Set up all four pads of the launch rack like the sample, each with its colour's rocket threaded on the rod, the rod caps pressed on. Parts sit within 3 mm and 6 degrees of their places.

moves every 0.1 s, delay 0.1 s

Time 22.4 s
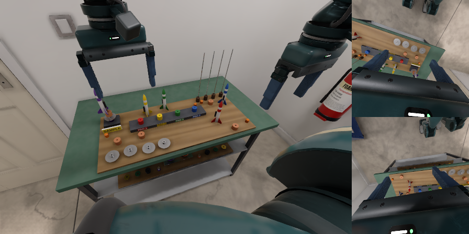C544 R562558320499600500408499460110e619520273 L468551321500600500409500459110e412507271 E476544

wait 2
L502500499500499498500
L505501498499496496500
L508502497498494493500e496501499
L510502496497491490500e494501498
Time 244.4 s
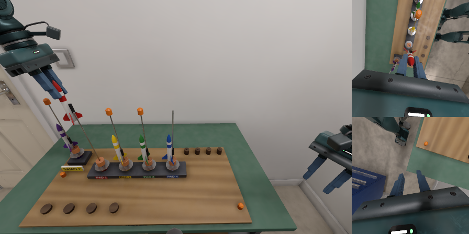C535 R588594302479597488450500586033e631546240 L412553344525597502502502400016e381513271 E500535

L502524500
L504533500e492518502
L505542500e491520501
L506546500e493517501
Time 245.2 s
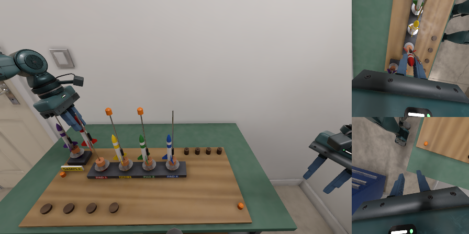C535 R588594302479597488450500586033e631546240 L415587344525597502502502400016e376527273 E500535

L500541500
L500533500
L500521500
L500512499
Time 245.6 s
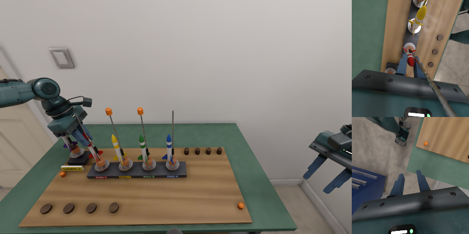C535 R588594302479597488450500586033e631546240 L415601345525597502502502400017e376533274 E500535

hold
hold
hold
L500501500499500500517
hold
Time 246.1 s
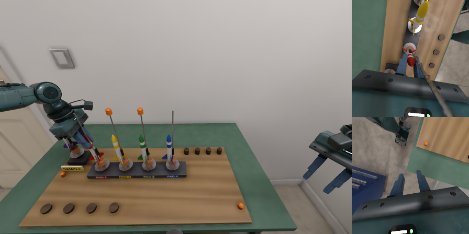C535 R588594302479597488450500586033e631546240 L415602345525597502503502400018e376534274 E500535

hold
hold
hold
hold
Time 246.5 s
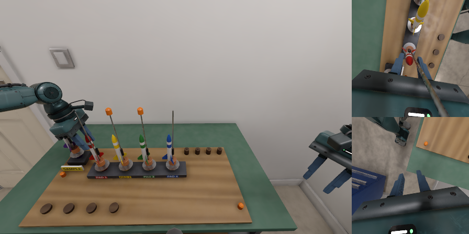C535 R588594302479597488450500586033e631546240 L415603344525597502502501400034e376534275 E500535

R498503501 L499496500
R493508501 L499490500
R486517503 L500481500
R477528505 L501470500
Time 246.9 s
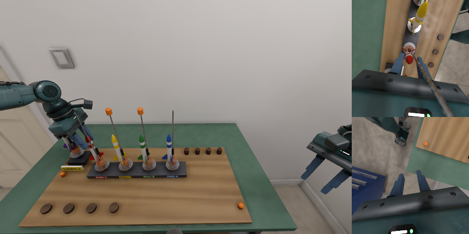C535 R586596303479597489450500586033e631545242 L414600344525597502502501400034e376532274 E500535

R470537507 L500467500500501500500
R467541508e494494532 L497472499500503500500e501489497
R465542508e491499537 L494481496500510500500e501491498
R464542508501499500500 L490487493500519501500
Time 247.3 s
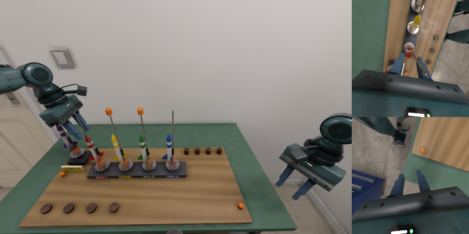C535 R571615306480597488449500586033e628543256 L413586344525597501496502400034e376528272 E500535

R466541509 L486491490500528502500
R468538508 L484493488501533503500
R473532507500500501500 L484493486501535503500
R482521505 L484493484501536503500
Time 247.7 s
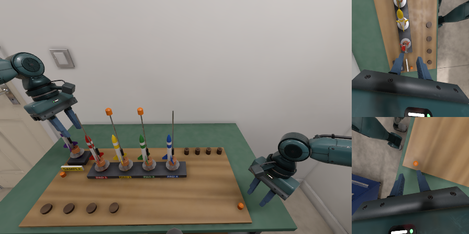C535 R559630309480597488448500586033e621545273 L408583339520598493457502410034e375529271 E500535

R490511503 L485494483502536502500e496498492
R496504501 L486496482502536502500
L487497482502536502500
L488498481502536502500
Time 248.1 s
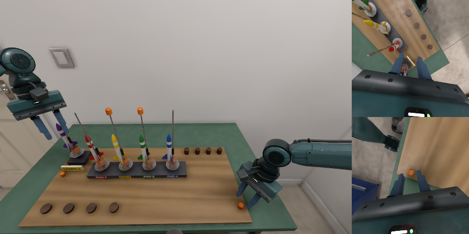C535 R555634310480597488448500586033e619546276 L401581332510599487417501445034e372529267 E500535

L491499480503536501500
L493501480503536500500e491504483
L495503480502536500500
L497504480502536500500
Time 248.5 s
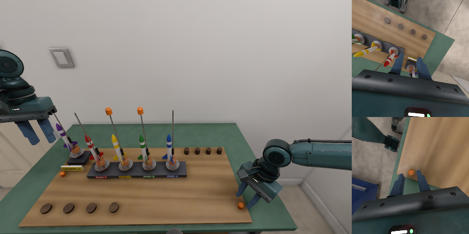C535 R555634310480597488448500586033e619546276 L397581322501599489400501503034e368532259 E500535

L498506479503535500500
L500508479503535499500
L501510479502536499500
L502513480502536499500
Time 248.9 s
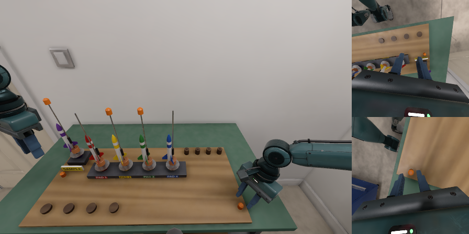C535 R555634310480597488448500586033e619546276 L397584314497600494412500547034e365537250 E500535

L502515479502533498500
L500518477501528498500
L499518479501521498500
L498515485500511499500
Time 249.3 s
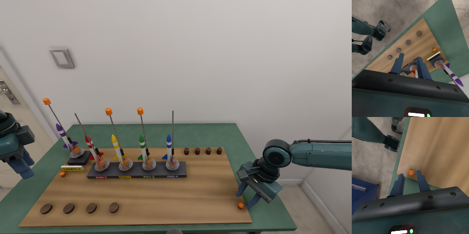C535 R555634310480597488448500586033e619546276 L398591305496600498443499582034e362545239 E500535

L498509492
L499504497
L499501499500500500500
hold
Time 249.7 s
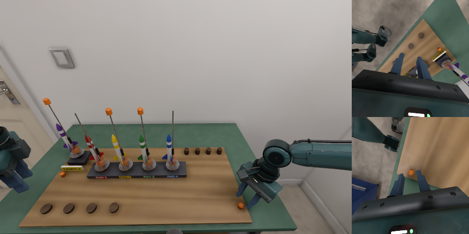C535 R555634310480597488448500586033e619546276 L397594301497600499448499585034e362546237 E500535

hold
R500505500
R500511500
R500518500e498511502
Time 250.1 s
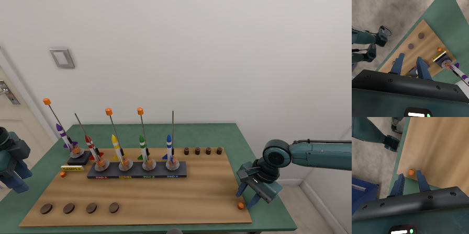C535 R555636310480597488448500586033e619547276 L397594301497600499448499585034e362546237 E500535

R501521500
R501518500
R500513500
R500507500
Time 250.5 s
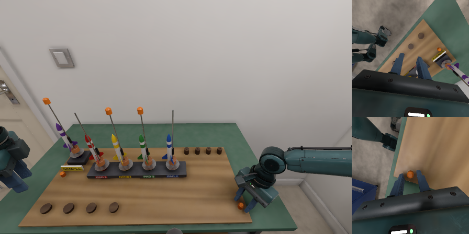C535 R555643310480597488448500586033e617551278 L397594301497600499448499585034e362546237 E500535

R500502500
hold
R500500500500500500467
hold
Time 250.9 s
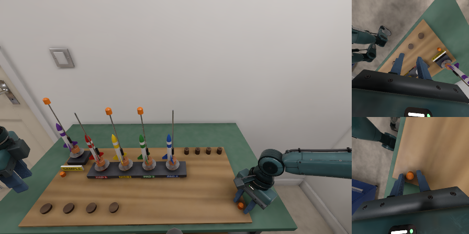C535 R555644310480597488448500586032e617551278 L397594301497600499448499585034e362546237 E500535

hold
hold
hold
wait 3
R500493500
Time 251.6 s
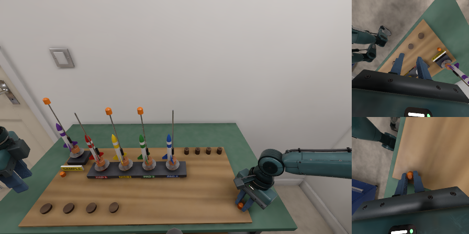C535 R555644310480597488448500586017e617551278 L397594301497600499448499585034e362546237 E500535

R499486501
R493477505500503500500
R486471511500506500500
R479464516500509500500
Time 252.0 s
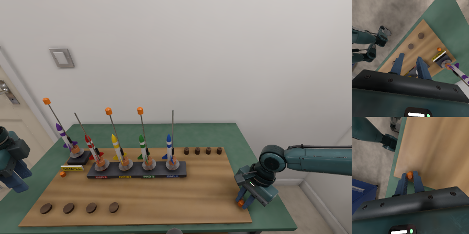C535 R553637312479597489451499587017e618548278 L397594301497600499448499585034e362546237 E500535

R474460520500511500500
R472459522500511500500e485482518
R472459523500511500500e484480518
R471459523500511500500e482480518
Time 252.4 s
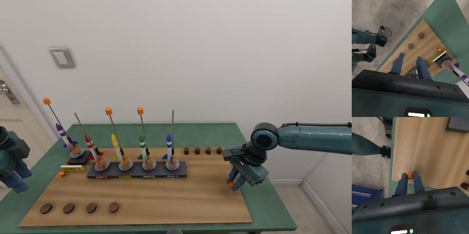C535 R542619320478597493465499594017e612541285 L397594301497600499448499585034e362546237 E500535

R470460522500511500500
R470460522500511500500
R471460523500512500500
R470461523500512500500
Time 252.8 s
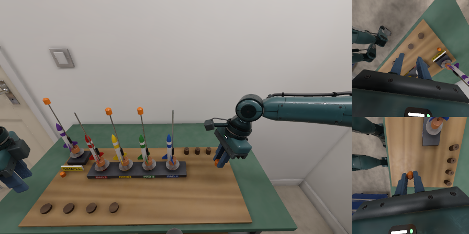C535 R529601330476597496482499598017e602533293 L397594301497600499448499585034e362546237 E500535

R469461523500512501500
R470461523500509501500e471480514
R470460524500505500500
R470461524
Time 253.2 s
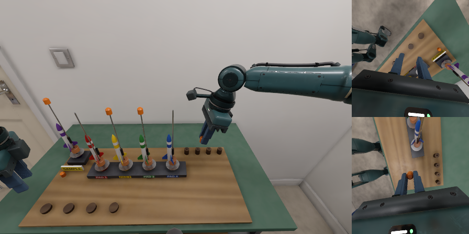C535 R515584340475597500497500600017e589525299 L397594301497600499448499585034e362546237 E500535

R472462523
R474462522
R476465520501501500500
R482475515
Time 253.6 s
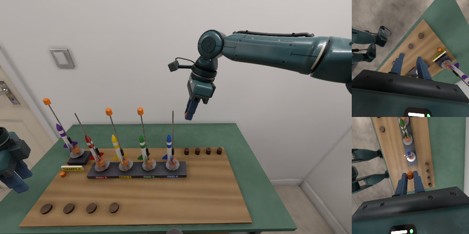C535 R503567349476597500498500600017e574520303 L397594301497600499448499585034e362546237 E500535

R489485510
R496493505
R499497501
hold
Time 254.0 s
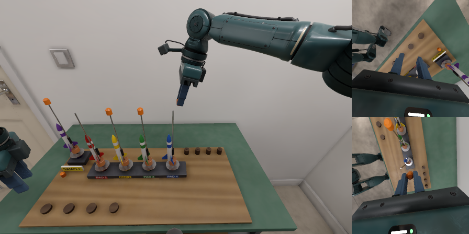C535 R499561353476597500499499600017e569519304 L397594301497600499448499585034e362546237 E500535

hold
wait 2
R500501501
R501501501
hold
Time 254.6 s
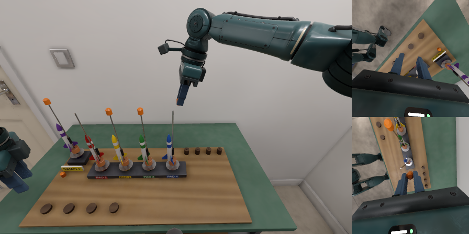C535 R499561353476597500499499600017e569519304 L397594301497600499448499585034e362546237 E500535

hold
hold
R496501496
R492502492e499496498
R490501489
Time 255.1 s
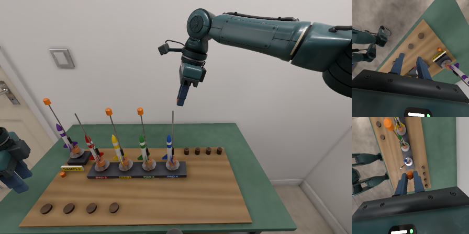C535 R498562352476597500499499600017e569518304 L397594301497600499448499585034e362546237 E500535

R490501488
R492501491
R496501495
R498501497
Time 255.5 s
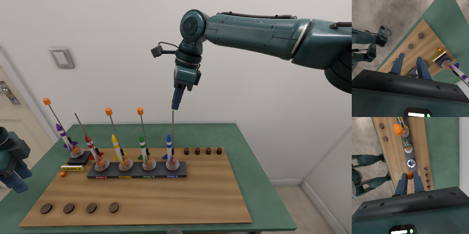C535 R494562348476597501499499600017e568517304 L397594301497600499448499585034e362546237 E500535

R499501498
R499502499
R500505500
R500507500
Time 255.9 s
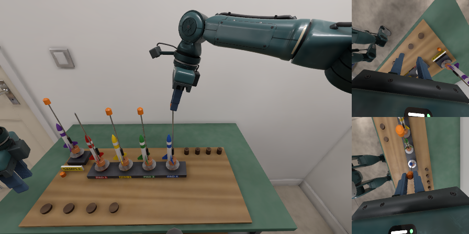C535 R494563347475597501499499600017e569517304 L397594301497600499448499585034e362546237 E500535

R500506500
hold
hold
hold
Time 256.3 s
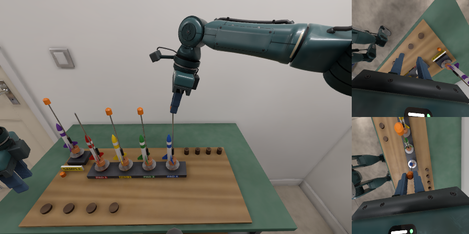C535 R494565347476597500499499600017e569518304 L397594301497600499448499585034e362546237 E500535

R499502500
R498504500
R497505499
R497504499
hold
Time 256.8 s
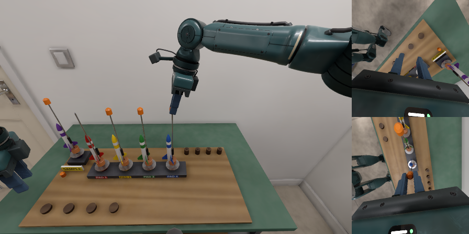C535 R493566347475597501499499600017e568519304 L397594301497600499448499585034e362546237 E500535

R500504500
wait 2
R501506500499500499500
R501508500
R501511500
R501514501
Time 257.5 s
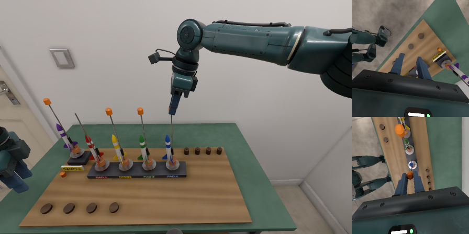C535 R493566347475597501499499600017e569519305 L397594302497600499448499585034e362546237 E500535

R502516501498499498500
R502517500
R501517500
hold
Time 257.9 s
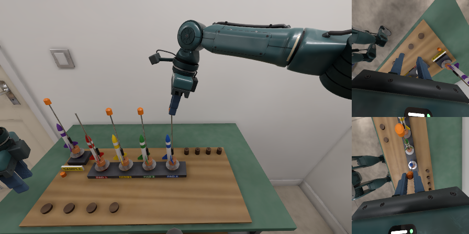C535 R493566348474597500498499600017e569519305 L397594302497600499448499585034e362546238 E500535

hold
R501513500
R501510500499500498500
R500506500500500497500
R501503500
R501502500500500496500
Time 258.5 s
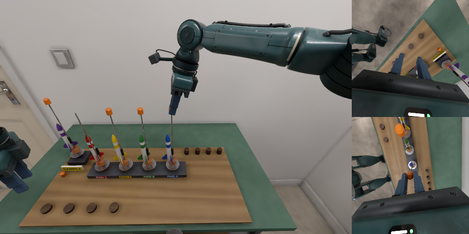C535 R493566347476597501498499600017e568519305 L397594301497600499448499585034e362546237 E500535

R501502500500500496516
hold
hold
hold
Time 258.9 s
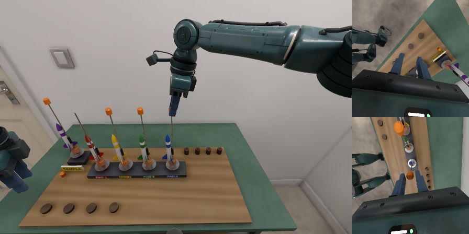C535 R493567347479598500498499600033e567518304 L397594301497600499448499585034e362546237 E500535

hold
hold
hold
R502500501500500502500
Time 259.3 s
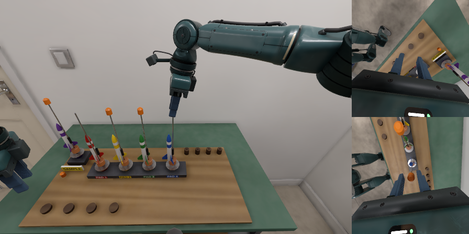C535 R493567347479598500498499600033e567518304 L397594301497600499448499585034e362546237 E500535

R503499502500500504467
Re506499498
R501500501
hold
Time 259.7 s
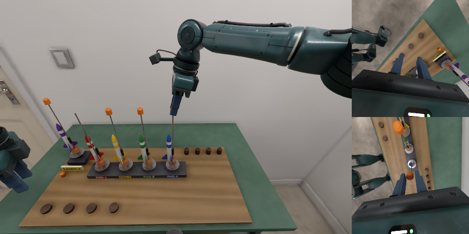C535 R494566347476597500498499600018e568518304 L397594301497600499448499585034e362546237 E500535

R499500500
R498500499
R496500499501500499500
R497500499501500498500
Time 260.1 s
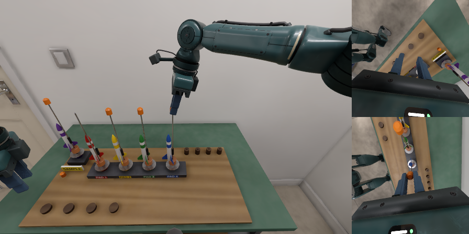C535 R493566347476597501498499600017e568518304 L397594301497600499448499585034e362546237 E500535

R499500500501500497516
hold
hold
hold
